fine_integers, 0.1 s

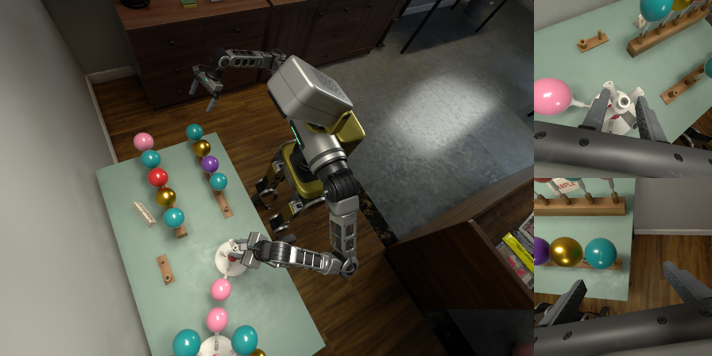R 350 -407 259, 51 20 -84, 38 -93 1, 110. L 401 257 235, 51 -40 -77, -61 -79 0, 38. Base. Camera 508 417 1207, -29 -36 -89, -92 35 16
35008,-40650,25933,-28613,-5612,-8525,11000,40064,25720,23516,26098,-8939,9518,3777,0,0,0

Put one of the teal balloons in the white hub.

35008,-40649,25934,-28613,-5611,-8525,11000,39240,26388,24866,26103,-8942,9517,3776,-8,1,-1
